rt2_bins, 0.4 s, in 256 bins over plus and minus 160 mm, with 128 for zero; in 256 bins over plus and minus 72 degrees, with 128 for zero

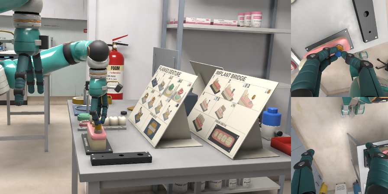R 323 -184 256, 0 0 -100, 0 100 0, 126, tips 0 -75 146, 12 74 147, -12 74 147. L 467 151 109, 2 5 -100, -29 -96 -6, 7, tips 0 12 145, 12 -12 146, -12 -11 147. Base. Camera 526 -964 398, 9 98 -18, 100 -8 5

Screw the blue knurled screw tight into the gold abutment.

0 128 128 128 128 128 128 0 128 128 128 128 128 128 128 128 128 127 129 128 128 129 78 255 128 128 128 128 128 128 128 128 128 128 128 128
